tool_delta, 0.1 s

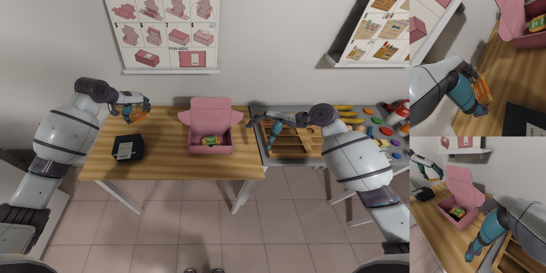R 242 584 463, -52 82 -24, -42 0 91, 119, tips 21 -14 151, 30 127 154, 6 129 155. L -329 574 586, -14 98 13, -64 1 -77, 83, tips 22 -5 154, 30 -112 154, 6 -106 154. Base. Head 0 52. Camera 719, 0 79 62, 100 0 0

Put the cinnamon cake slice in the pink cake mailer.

R500500500500500500500t500501501i500502500m500500500 L557506490503501515485t500486500i499511500m500502500 B500500500 E499500
